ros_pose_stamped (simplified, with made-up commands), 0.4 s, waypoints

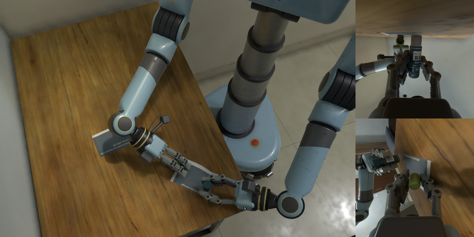R 500 -79 774, 6 84 -54, -4 -54 -84, 23. L 532 0 807, 15 -95 -26, 99 16 1, 19. Camera 768 28 1670, -42 -19 -89, -41 91 0
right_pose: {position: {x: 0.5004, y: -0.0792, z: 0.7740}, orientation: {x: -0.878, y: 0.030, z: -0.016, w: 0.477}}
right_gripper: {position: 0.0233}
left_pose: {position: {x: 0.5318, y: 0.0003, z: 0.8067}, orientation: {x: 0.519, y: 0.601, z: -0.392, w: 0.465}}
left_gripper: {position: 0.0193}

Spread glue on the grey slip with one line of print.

right_pose: {position: {x: 0.4987, y: -0.0787, z: 0.7695}, orientation: {x: -0.879, y: 0.031, z: -0.014, w: 0.475}}
right_gripper: {position: 0.0004}
left_pose: {position: {x: 0.5166, y: -0.0402, z: 0.8113}, orientation: {x: 0.518, y: 0.601, z: -0.393, w: 0.465}}
left_gripper: {position: 0.0003}
